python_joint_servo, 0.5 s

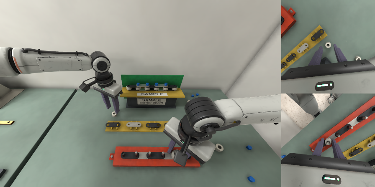R joints 93 36 -101 131 -94 81 -45, 303 -112 39, 0 0 -100, 64 77 0, 36. L joints 103 38 -111 96 99 -76 31, 484 191 59, 0 0 -100, 41 91 0, 48. Torso joints 309. Base. Camera 153 9 484, 73 8 -68, 11 -99 0
right.servo_j([1.626, 0.629, -1.767, 2.295, -1.646, 1.421, -0.784])
right.gripper.move(0.036)
left.servo_j([1.801, 0.668, -1.938, 1.680, 1.730, -1.333, 0.537])
left.gripper.move(0.048)
torso.move(0.309)
base.move(0.000, 0.000, 0.000)

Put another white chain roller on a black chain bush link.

right.servo_j([1.702, 0.676, -1.684, 2.309, -1.516, 1.481, -0.827])
right.gripper.move(0.048)
left.servo_j([1.801, 0.667, -1.938, 1.680, 1.730, -1.334, 0.537])
